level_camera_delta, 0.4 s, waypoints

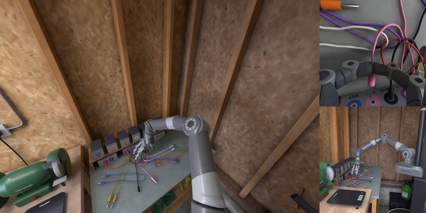R -119 801 604, -16 98 -12, -87 -20 -44, 0, tips 0 -12 158, 30 95 176, 0 8 161, -30 95 176. Base. Camera 846, 0 50 87, 100 0 0

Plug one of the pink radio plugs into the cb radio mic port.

R492511512500489500500t500513492i500499500m500481487r500499501 B500500500
